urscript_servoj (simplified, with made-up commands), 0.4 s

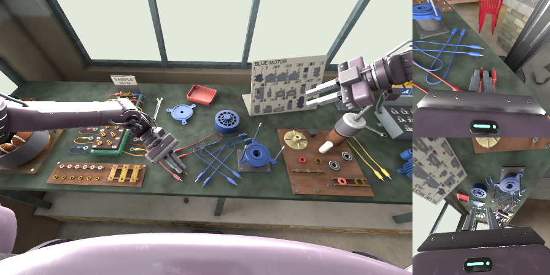R joints 133 78 -124 104 -59 35 38, 510 -285 255, 28 61 -74, -96 10 -28, 24. L joints 88 43 -124 89 -39 54 -161, 392 105 15, -48 -67 -56, -82 58 1, 8. Torso joints 637. Base. Head 2 55. Camera 128 1 589, 58 2 -82, 4 -100 0
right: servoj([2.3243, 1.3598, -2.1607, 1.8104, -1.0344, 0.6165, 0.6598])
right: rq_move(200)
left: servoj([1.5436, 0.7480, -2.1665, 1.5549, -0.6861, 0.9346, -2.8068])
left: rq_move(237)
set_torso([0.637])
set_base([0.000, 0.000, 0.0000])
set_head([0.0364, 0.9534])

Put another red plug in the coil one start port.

right: servoj([2.3253, 1.3611, -2.1604, 1.8116, -1.0354, 0.6161, 0.6597])
left: servoj([1.6587, 0.9093, -2.0658, 1.7791, -0.7660, 0.8015, -2.5748])
left: rq_move(255)
set_base([0.000, 0.000, 0.0001])
set_head([0.0375, 0.9529])
